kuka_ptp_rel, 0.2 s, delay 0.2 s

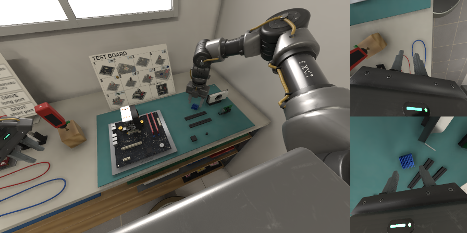R joints 106 33 -125 90 -63 13 11, 570 -317 58, 0 1 -100, -72 -69 0, 54. L joints 131 47 -127 126 -70 19 52, 429 331 188, 0 0 -100, -93 37 0, 27. Torso joints 730. Base. Head -20 51. Camera 122 -28 571, 59 -22 -77, -35 -94 0

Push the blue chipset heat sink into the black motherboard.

R: PTP_REL {A1 0.00, A2 0.05, A3 -0.05, A4 -0.15, A5 0.03, A6 0.09, A7 -0.18}
L: PTP_REL {A1 -0.02, A2 -0.12, A3 0.04, A4 -0.02, A5 0.01, A6 0.03, A7 0.10}
